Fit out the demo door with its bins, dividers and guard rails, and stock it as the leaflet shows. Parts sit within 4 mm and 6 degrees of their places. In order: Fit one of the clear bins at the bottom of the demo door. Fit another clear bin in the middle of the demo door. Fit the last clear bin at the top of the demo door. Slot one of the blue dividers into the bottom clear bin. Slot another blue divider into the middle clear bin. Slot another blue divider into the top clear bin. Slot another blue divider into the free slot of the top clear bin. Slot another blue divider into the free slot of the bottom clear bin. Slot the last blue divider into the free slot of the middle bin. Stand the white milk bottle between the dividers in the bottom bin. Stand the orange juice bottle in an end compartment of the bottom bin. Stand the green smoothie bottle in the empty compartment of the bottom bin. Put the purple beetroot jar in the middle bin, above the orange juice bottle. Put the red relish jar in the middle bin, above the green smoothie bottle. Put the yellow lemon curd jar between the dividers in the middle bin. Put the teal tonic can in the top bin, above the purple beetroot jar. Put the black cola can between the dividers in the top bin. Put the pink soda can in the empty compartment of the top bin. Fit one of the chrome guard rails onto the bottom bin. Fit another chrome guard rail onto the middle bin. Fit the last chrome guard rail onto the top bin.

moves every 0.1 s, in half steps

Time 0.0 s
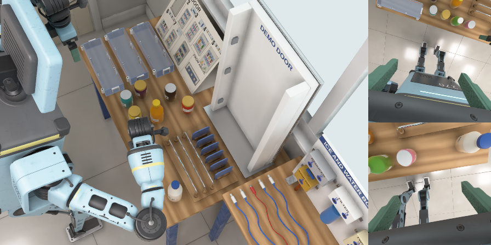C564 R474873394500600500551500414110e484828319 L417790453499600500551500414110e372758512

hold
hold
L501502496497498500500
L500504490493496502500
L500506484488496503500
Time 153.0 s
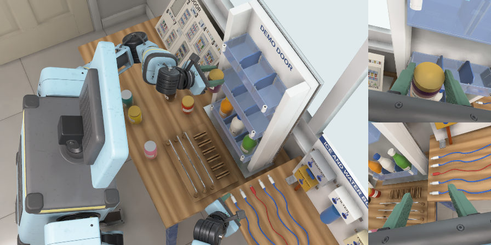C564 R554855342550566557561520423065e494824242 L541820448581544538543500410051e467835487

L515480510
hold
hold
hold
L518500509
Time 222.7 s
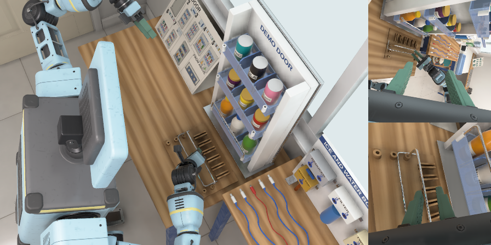C564 R526903406526567569569437536024e509856293 L482805475561561450529423443059e381810502

R502530494
hold
hold
hold
hold
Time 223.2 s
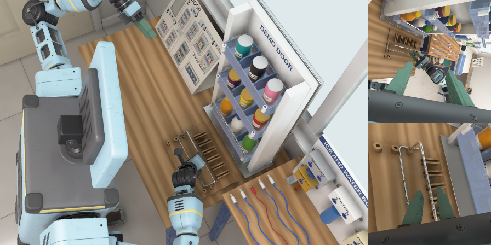C564 R527906405526568569569437536024e508857292 L482805475561561450529423443059e381810502

R504510511
R508520522
R509526527499500502500
R510528529
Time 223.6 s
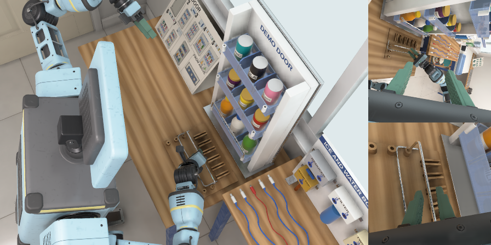C564 R528910409526568569569438536024e507859297 L482805475561561450529423443059e381810502

R510528526
R507524521
R503512512
hold
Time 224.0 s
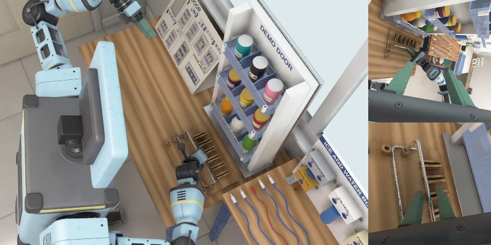C564 R530915413526568568570438536024e506860303 L482805476561561450529423443059e381810502

hold
R500500500500500500476
hold
hold
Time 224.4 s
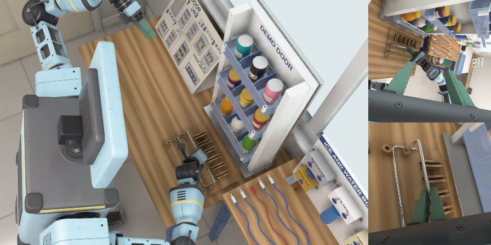C564 R530915413526568568570438536006e506860303 L482805475561561450529423443059e381810502

hold
hold
hold
R500480500e510484497
R502460501
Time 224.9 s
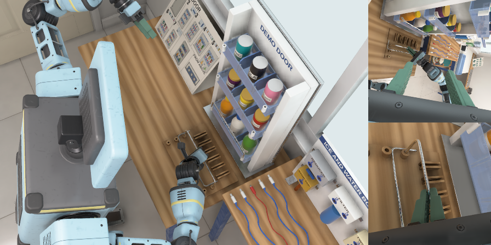C564 R530913413526568569570438536005e507859303 L482805475561561450529423443059e381810502

R502440501
R500426503
R501408506501500498500
R501398508502500497500
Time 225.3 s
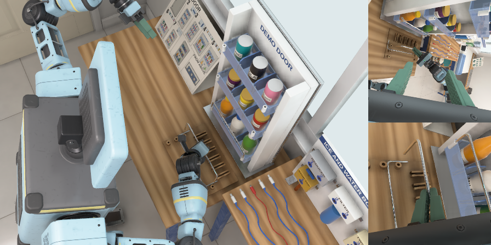C564 R530894415526567569569437535005e511851301 L482805475561561450529423443059e381810502

R504394511501500496500
R504392514501500496500e523440510
R508392516502500497500e520436513
R511392519502500497500e516438515
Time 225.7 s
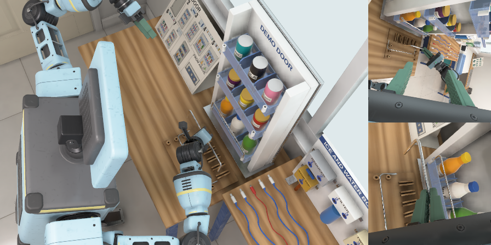C564 R531870418529566570567434534005e516839303 L482805475561561450529423443059e381810502

R512396520502500494500e514440518
R517394521502500494500
R521396522504500495500
R524396524504500495500
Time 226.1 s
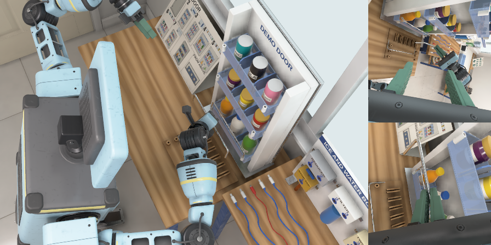C564 R535847422531563571564431533005e518825308 L482805475561561450529423443059e381810502

R532400528502500494500
R539404531503500492500
R547414534505500494500
R553426537504500495500
